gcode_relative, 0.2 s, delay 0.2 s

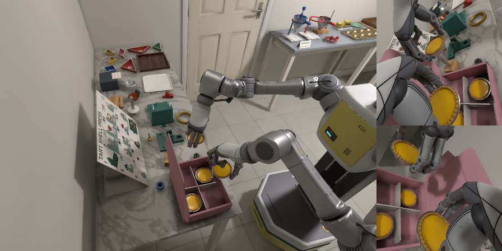R 774 -96 1034, 15 -9 -99, 52 86 0, 67, tips 11 7 134, 26 89 135, 7 91 135, -11 44 66. L 712 65 1034, 14 10 -99, -57 82 0, 66, tips 12 -10 134, 26 -91 135, 7 -93 135, -11 -45 66. Base. Camera 940 428 1680, -17 -67 -73, -98 22 3

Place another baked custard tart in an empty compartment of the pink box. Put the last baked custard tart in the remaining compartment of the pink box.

T1 G91 G1 X10.1 Y18.7 Z-39.8 A0.0 B0.0 C0.0 S51.7
T2 G91 G1 X-2.2 Y1.9 Z-40.7 A0.0 B0.0 C0.0 S47.4
T2 M100 (thumb) 0.2 -1.2 -0.6
T2 M100 (index) 0.0 2.6 0.0
